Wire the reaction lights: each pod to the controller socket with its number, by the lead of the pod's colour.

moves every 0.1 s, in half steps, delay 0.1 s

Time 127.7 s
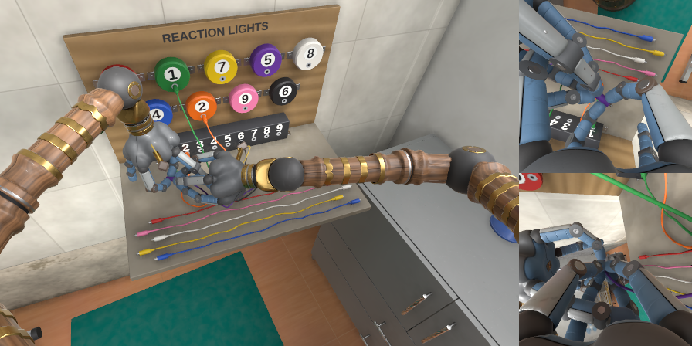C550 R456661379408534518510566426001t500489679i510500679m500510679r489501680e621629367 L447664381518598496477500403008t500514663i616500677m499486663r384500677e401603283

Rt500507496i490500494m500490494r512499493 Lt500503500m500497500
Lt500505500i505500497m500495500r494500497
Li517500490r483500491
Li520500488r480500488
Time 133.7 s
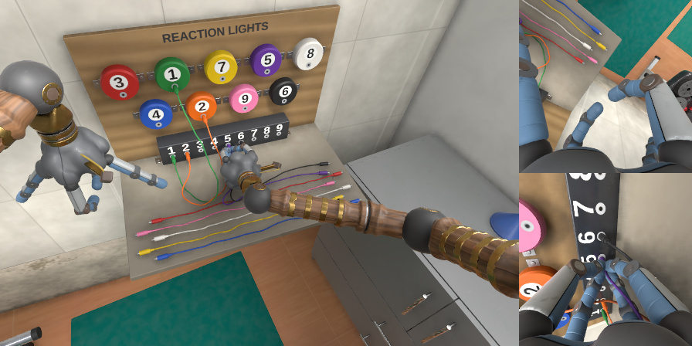C550 R483693436468533589441567454001t500489679i510500680m500510679r489501680e603660345 L414645355500600500517500401019t500519663i645500658m500481662r354500658e386590253

hold
hold
hold
R500504507
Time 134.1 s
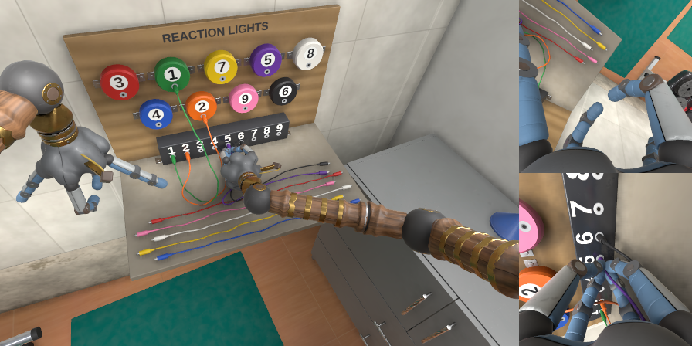C550 R483694436468533589441567454001t500490679i510501680m500511680r489502680e603660345 L414645355500600500517500401019t500519663i645500658m500481662r354500658e386590254

R498504513
R498502515
R498502520
R498502515e511492510
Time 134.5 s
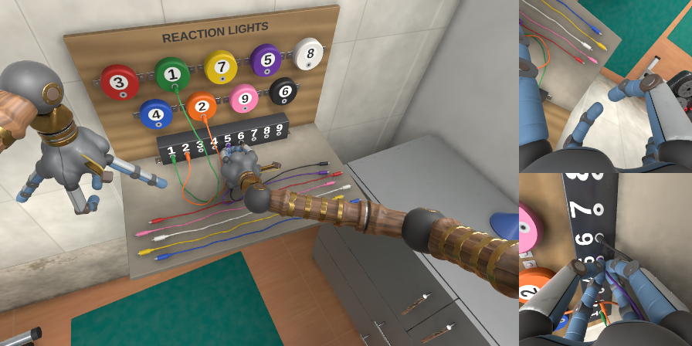C550 R483694437468533589441567454001t500490679i510501680m500511680r489502680e603660346 L414645355500600500517500401019t500519663i645500658m500481662r354500658e386590254

R499500514e511492510
hold
hold
R497502511t500507495i488499492m500488492r513498492 L503516505
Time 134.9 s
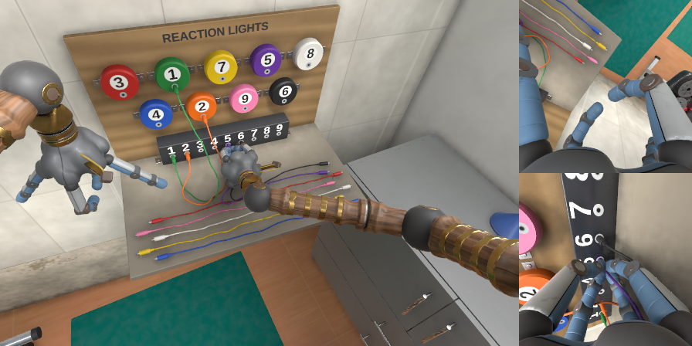C550 R483694437468533589441567454001t500490679i510501680m501511680r490502680e603659347 L414645355500600500517500401019t500519663i645500658m500481662r354500658e386590254

R498502508t500499498i498499496m500498496r503498496 L510532513500496500500
R498500504t500489500i509499499m499509499r491498499 L520556523500492500500
R499500498t500487501i513499500m499512500r487498500 L530576531500490500500
R497500495t500487501i513499501m499513501r486497501 L536586537502490499500e523536554
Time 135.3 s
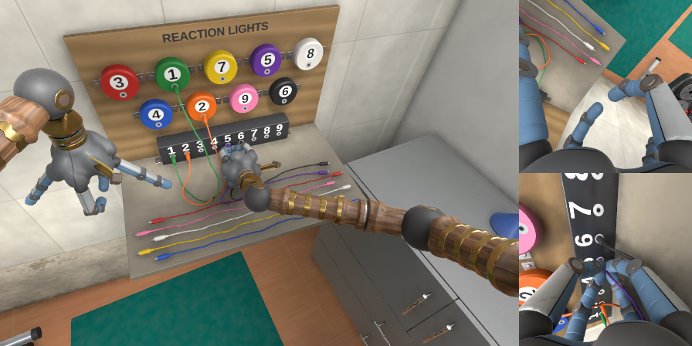C550 R483694438468533589441567454006t500487678i512501678m501513678r488502678e603659347 L417652358500600500520500402019t500519663i645500658m500481662r354500658e387594257

R498500492t500495500i512499501m500510501 L539588538503490501500e526536555
R502496487i509500501r497500500 L536590537501488502500e529540557
R506494478t500498500i510501501m500506500r498500500 L536590537502488499500e533542559
R508488470t500493500i515501501m500511500r493500500 L530588531502492499500
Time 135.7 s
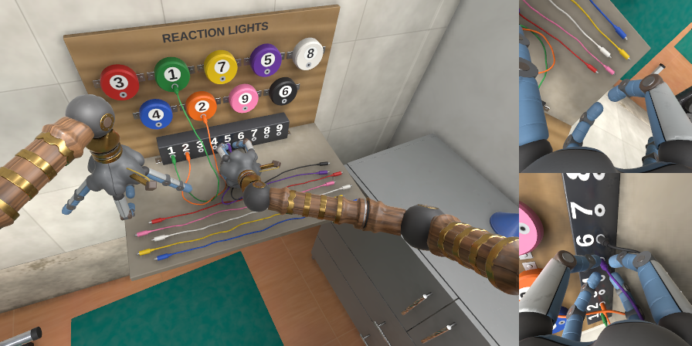C550 R483694438468533589441567454030t500476679i523499678m500525679r476500679e603659347 L424669366500600500526500404019t500519663i645500658m500481662r354500658e392604266

R511478461t500487500i520501500m500517499r487500500 L525582522503494501500
R518468448i518501500m500516500 L515568514503496501500
R520458437m500512500 L506552506
R523450428i505501500m500504500 L499532498
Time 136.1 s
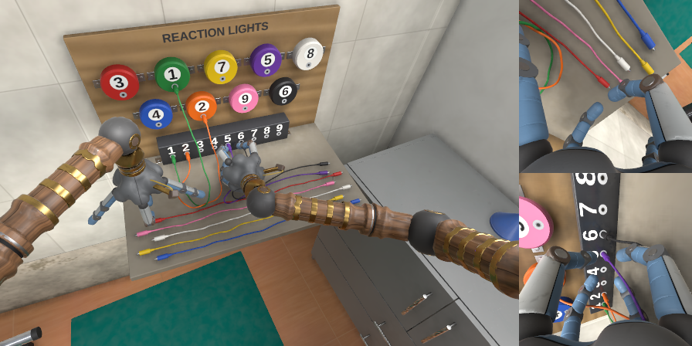C550 R486689429468533589441567454056t500464679i542500678m500540678r465500679e608662344 L431689373500600500533500406019t500519663i645500658m500481662r354500658e398613272

R524446423503500501500i494500500m500496500 L498514497e507498516
R522448427503496501500i491500501m500493501 L498504497e506492518
R515452435504490502500i491500501m500493501e554504489 L499502498
R505460446506482506500e564496494
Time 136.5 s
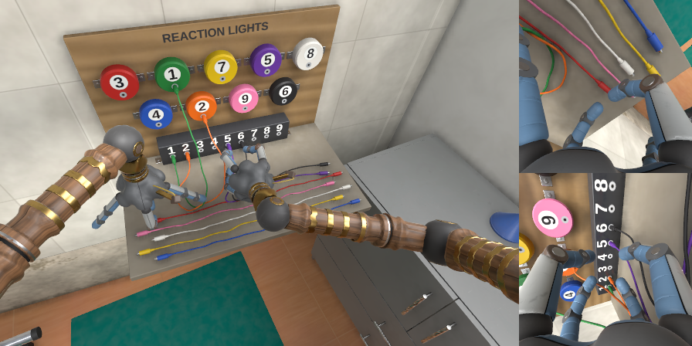C550 R491677413466532589442567454059t500463679i543500679m500542679r463500679e615665340 L431693373500600500533500406019t500519663i645500658m500481662r354500658e398615272

R497468455507474508500e572492496
R493470460511470510500e577488496
R491472461513470511500e579486495
R489472462516470511500
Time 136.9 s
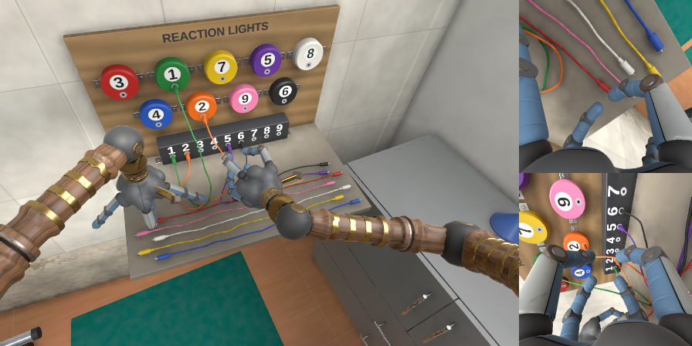C550 R491669403450525583447567448055t500463679i537500679m500537679r463500679e627664339 L431693373500600500533500406019t500519663i645500658m500481662r354500658e398615272

R489472462519470512500
R490472464519472512500
R489472462518472510500
R489472462510474501500
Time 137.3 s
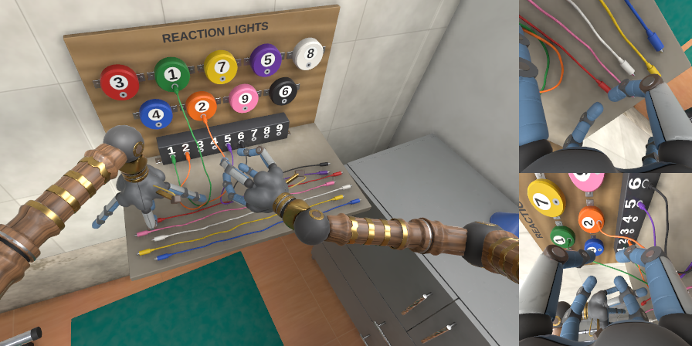C550 R489663396434512574452569446055t500463679i537500679m500537679r463500679e638662338 L431693373500600500533500406019t500519663i645500658m500481662r354500658e398615272

R490472464502474492500
R488468465494474485500e543414561
R488468465489474478500e536402565
R487466463489472478500e533394564
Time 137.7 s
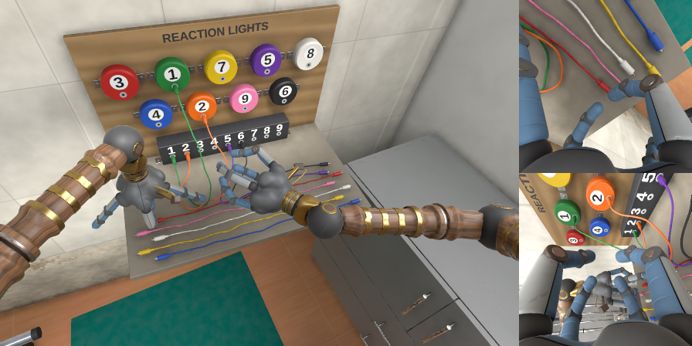C550 R487657388421509560463572441055t500463679i537500679m500537679r463500679e644651346 L431693373500600500533500406019t500519663i645500658m500481662r354500658e398615272

R488466465489470481500e534386561
R488468465490468483500e530374559
R488468465491468485500e526370552
R492472470493472488500
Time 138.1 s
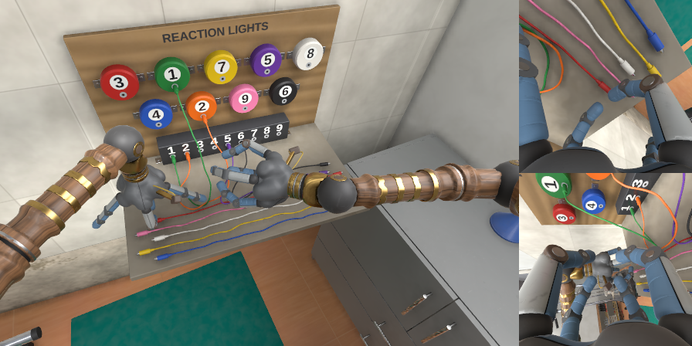C550 R484649378412527538491570429055t500463679i537500679m500537679r463500679e646628361 L431693373500600500533500406019t500519663i645500658m500481662r354500658e398615272

R491478477493478492500
R494488485496486498500
R496496493499494498500
hold
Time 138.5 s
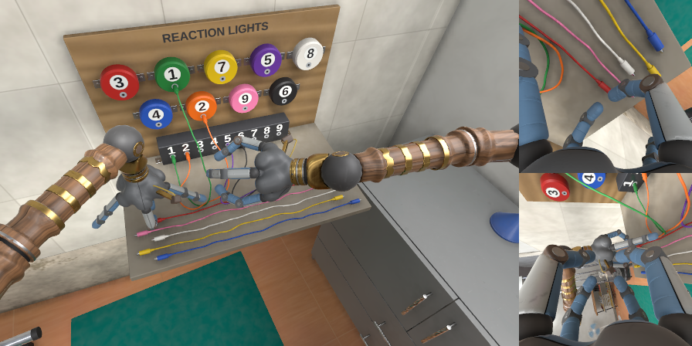C550 R482645373409534523506567426055t500463679i537500679m500537679r463500679e646608368 L431693373500600500533500406019t500519663i645500658m500481662r354500658e398615272

hold
hold
L496510498500498500500
L496520498
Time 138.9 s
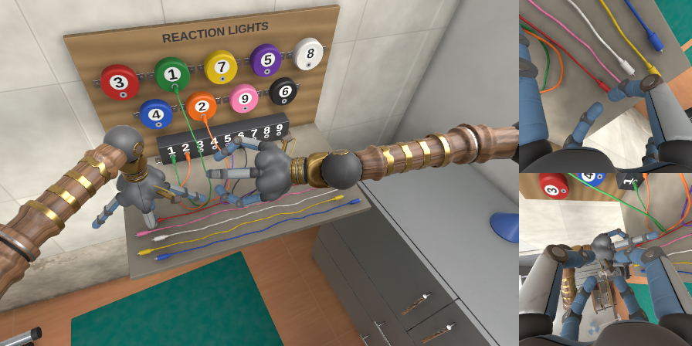C550 R482644373409534522507566426055t500463679i537500679m500537679r463500679e646607369 L431693373500600500533500406019t500519663i645500658m500481662r354500658e398615272

L497532499
L497542499
L496540498
R498500497 L496532498
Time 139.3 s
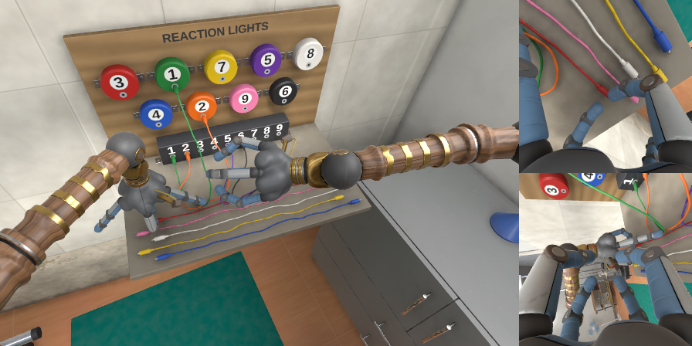C550 R482644373409534522507567426055t500463679i537500679m500537679r463500679e646607369 L430699373500600500534500406019t500519663i645500658m500481662r354500658e400618272

L499522498e510500520
L499512498
hold
L498506497499500503500
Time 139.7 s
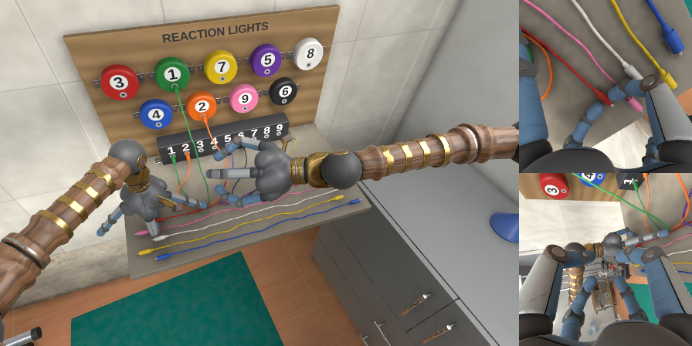C550 R482644373409534522507567426055t500463679i537500679m500537679r463500679e646607369 L430704374501600500534500406019t500519662i646500657m500481662r354500658e400620272

Lt500501501
Li499500500m500499501
hold
Lt500498501m500502501
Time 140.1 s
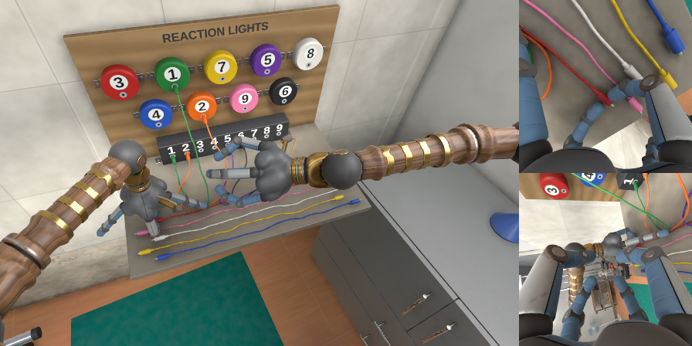C550 R482644373409534522507567426055t500463679i537500679m500537679r463500679e646607369 L430704374501600500534500406019t500519662i647500657m500481662r354500658e400620272

Lt500496500m500505500
Lt500495500
Lt500495500m500505500
Lt500495500m500505500
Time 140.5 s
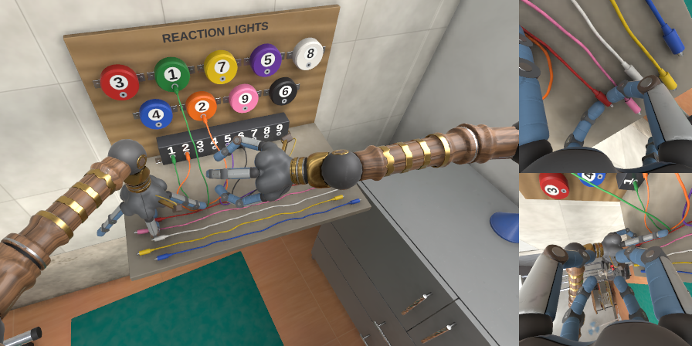C550 R482644373409534522507567426055t500463679i537500679m500537679r463500679e646607369 L430704374501600501534500406014t500517663i645500658m500484663r354500658e400620272

Lt500499499i501500499m500502499
Lt500495497i499500501m500508495r503500502
Lt500492494i495500505m500512491r507500506
L498506497t500491494i490500508m500513491r508500506
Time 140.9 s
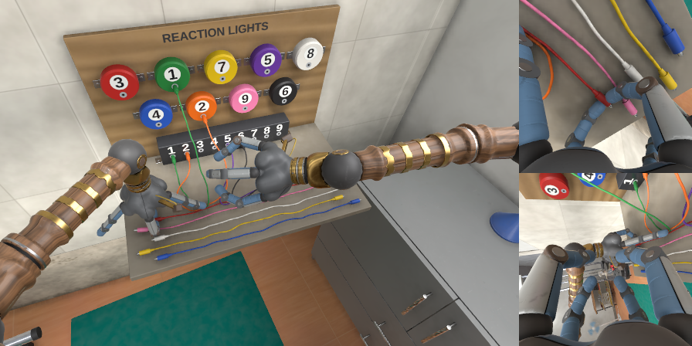C550 R482644373409534522507567426055t500463679i537500679m500537679r463500679e646607369 L430704374501600501534500406009t500514663i645500659m500486663r355500658e400620272

L498502497i489500509r508500506
L498496497i491500507r508500506
L498480497r508500505
L498464497i492500506r508500505
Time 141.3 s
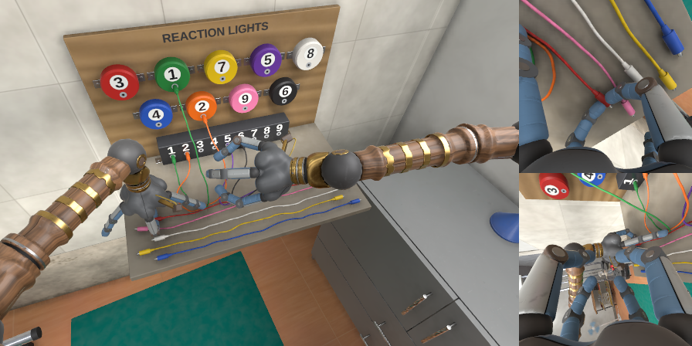C550 R482644373409534522507567426055t500463679i537500679m500537679r463500679e646607369 L430703374501600501534500406007t500513662i642500661m500487663r365500666e400620272

L499446498498502501500i492500506r508500505
L503436501499506498500i492500505r508500505e498462524
L512434505498514497500i492500505r509500505e501460530
L522440510498522492500i492500505r509500504e507466535
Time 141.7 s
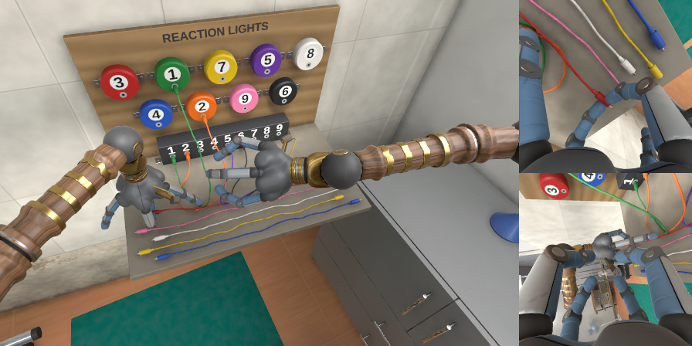C550 R482644373409534522507567426055t500463679i537500679m500537679r463500679e646607369 L431692374501600500532500405007t500513662i631500669m500487663r374500672e398615272

L529444513498530489500i492500505r507500503e510466541
L532448514500534488500
L532448514500534488500
L532448514499534487500
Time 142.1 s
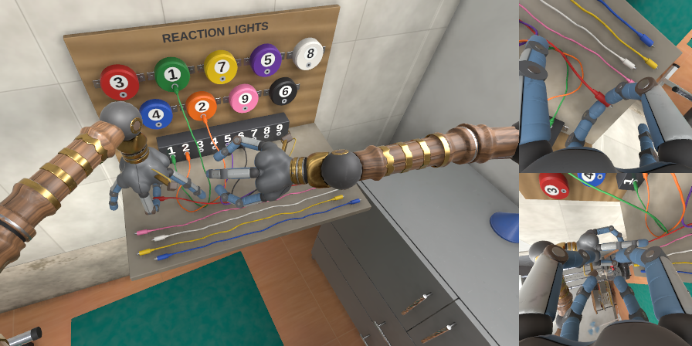C550 R482644373409534522507567426055t500463679i537500679m500537679r463500679e646607369 L437679377507600498511498401007t500513662i622500675m500487663r383500676e398608277

L532448514502534487500
L529452513502530487500
L525462511501524490500e517478536
L516474507502518492500e514478531
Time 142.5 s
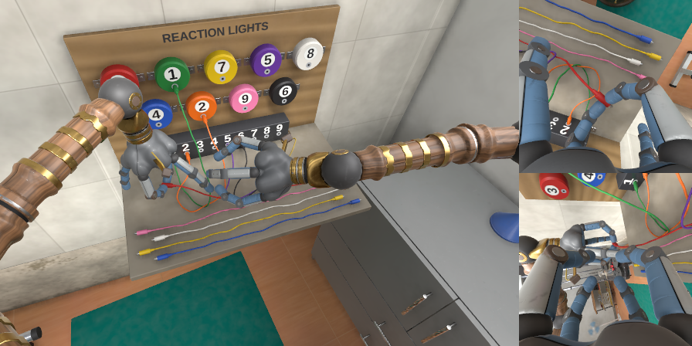C550 R482644373409534522507567426055t500463679i537500679m500537679r463500679e646607369 L444667380516599496486498401007t500513662i621500676m500487663r384500676e400605282

L505488501e512488523
L501496497
L498500497500500500500
hold
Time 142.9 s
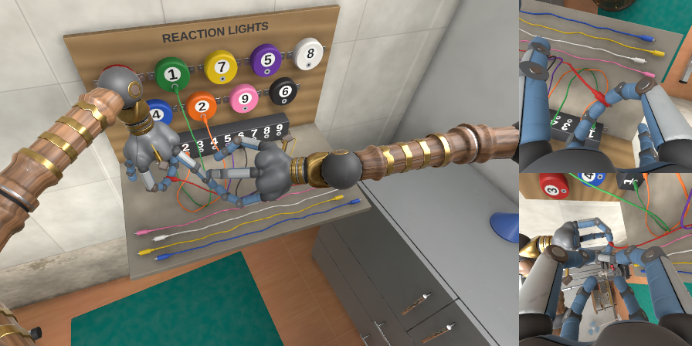C550 R482644373409534522507567426055t500463679i537500679m500537679r463500679e646607369 L447664381519598495477500403007t500513662i621500676m500487663r384500676e401603283

L499502498
R496502498
R482506501
R465512504t500503500i496500500m500497500r503500500
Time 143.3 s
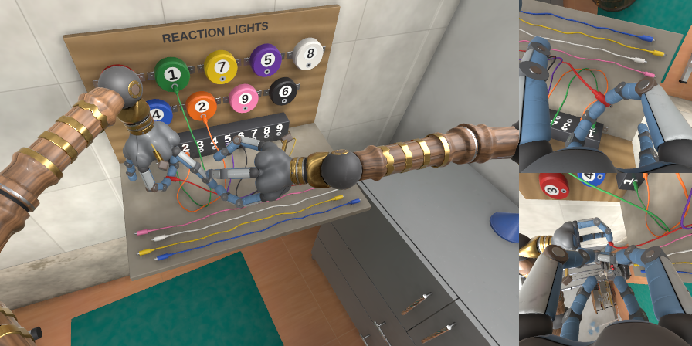C550 R482644373409534522507567426055t500463679i537500679m500537679r463500679e646607369 L447664381519598495477500403007t500513662i621500676m500487663r384500676e401602283

R439520511t500508500i491500500m500491500r508500500
R420528515t500512500i487500500m500487500r512500500
R416532515t500509500i495500500m500492500r509500500
R425532514t500504498i493500497m500494497r506500497
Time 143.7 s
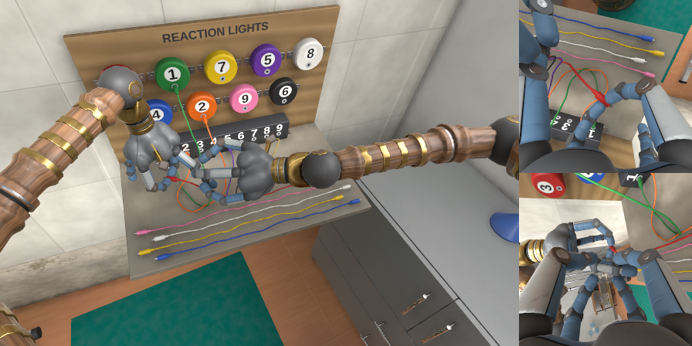C550 R473647375409534522507566426045t500468679i532500679m500532679r467500679e634610372 L447664381518598495477500403007t500513662i621500676m500487663r384500676e401602283

R444534508t500502500i496500500m500497500r502500500
R464536505t500501499i497500499m500497499r502500499
R477534504t500504499i495500498m500494498r505500499
R484530500t500501500i499500500m500499500r501500500
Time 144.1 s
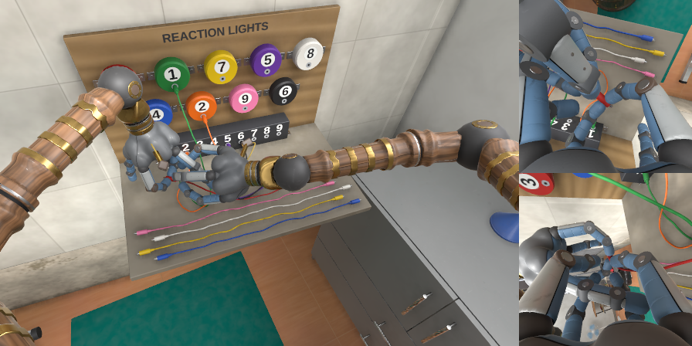C550 R457656379409534522507566426029t500475678i524500679m500524679r475500678e621616372 L447664381518598495477500403007t500513662i620500676m500487663r384500676e401602283

R489520497i499500500m500499500
R495512499500502500500t500502499i495500498m500496498r504500498
R497506499t500499500i500499500m500501500r499500500
Rt500502499i497500499m500497499r503500499
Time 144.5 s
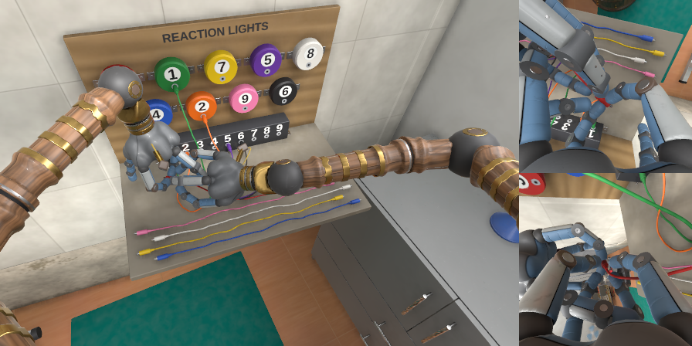C550 R455660379409534522507566426025t500477678i521500678m500521677r477500678e619620371 L447664381518598495477500403007t500513662i620500676m500487663r384500676e401602283

Rt500504498i494500497m500494497r506500497
R498500497t500500502i501500502m500502502r498500502
Rt500501502i500500503m500500503r500500503
Rt500501502i501500503m500501503r499500503
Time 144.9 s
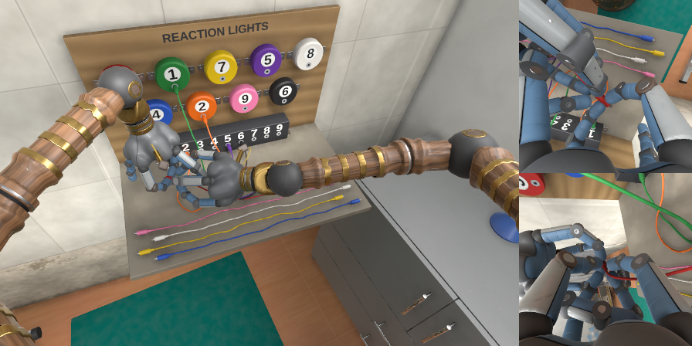C550 R455660379409534522507566426018t500479677i517500676m500517676r481500676e619620371 L447664381518598495477500403007t500513662i620500676m500487663r384500676e401602283

Rt500505500i496500501m500496501r504500501
Rt500505500i494500500m500495500r506500500
Rt500505500i494500500m500494500r506500500
Rt500505500i494500499m500494499r506500499
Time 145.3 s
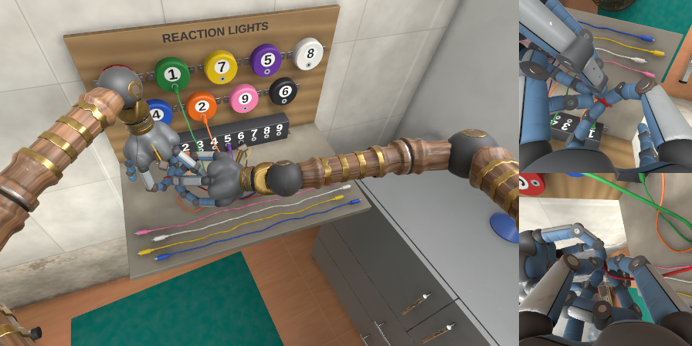C550 R455660379409534522507566426016t500482679i517500679m500518679r480500679e619620371 L447664381518598495477500403007t500513662i620500676m500487663r384500676e401602283

Rt500505500i494500499m500494499r506500499
Rt500505500i494500500m500494500r506500500
Rt500505500i499500500m500494500r505500500
Rt500501499m500499499
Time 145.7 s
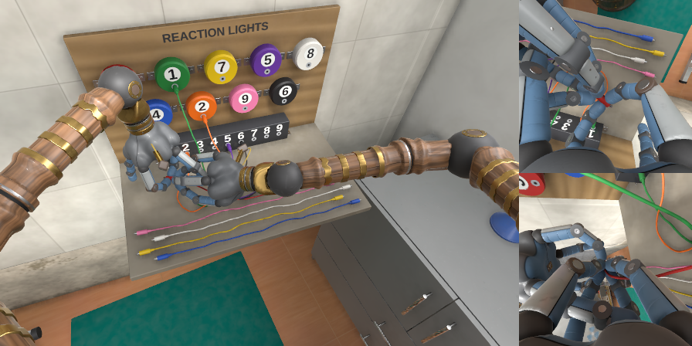C550 R455660379409534522507566426004t500488680i511500680m500512680r487500680e619620371 L447664381518598495477500403007t500513662i620500676m500487663r384500676e401602283

Rt500506497i491500496m500492496r507500496
Rt500509495i486500493m500488493r511500493
Rr511500494
R496502498
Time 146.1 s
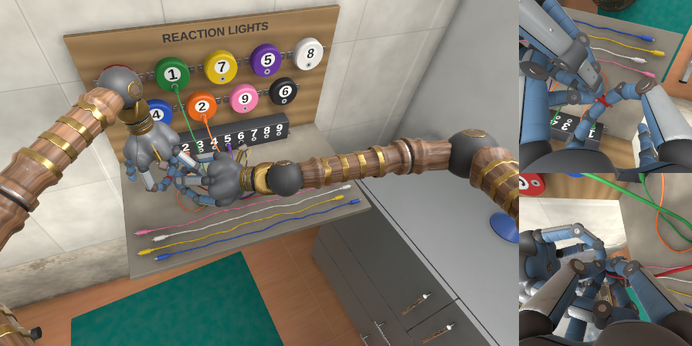C550 R455660379409534522507566426002t500489680i511500680m500511680r489500680e619620371 L447664381519598495477500403007t500513662i620500676m500487663r384500676e401602283

hold
R495502499i487500493m500488493r511500494
Rt500509495i485500492m500487492r512500493
Rt500510495m500485492r514500493
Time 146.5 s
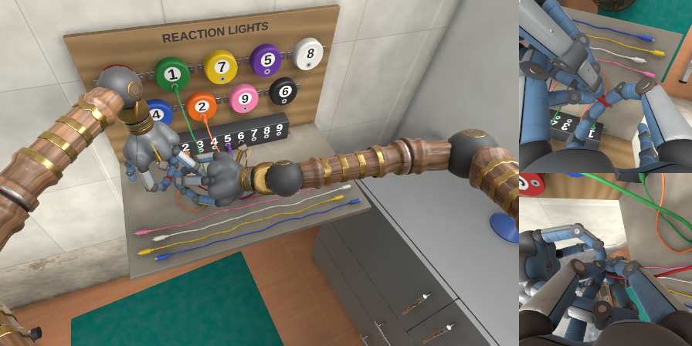C550 R455660379409534522507566426002t500489680i511500680m500510680r489500680e619620371 L447664381518598495477500403007t500513662i620500676m500487663r384500676e401602283

Ri484500491r514500492
hold
Rt500510494m500485491
hold
Lt500494496i501500499m501509494
Lt500498499i501500500m500503498
Lt500501500i500500501m500499500
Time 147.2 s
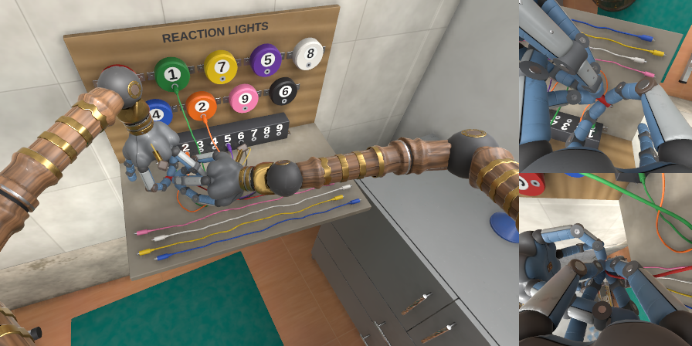C550 R455660379409534522507566426001t500489680i510500680m500510680r489500680e619620371 L447664381519598495478500403007t500513663i620500676m500487663r384500676e401602283

Li499500501
Lt500502499i499500500m500499499
Rt500508496i487500493m500489494r510500494 Lt500502499i503500498m500498499
Lt500505500m501495500r495500498
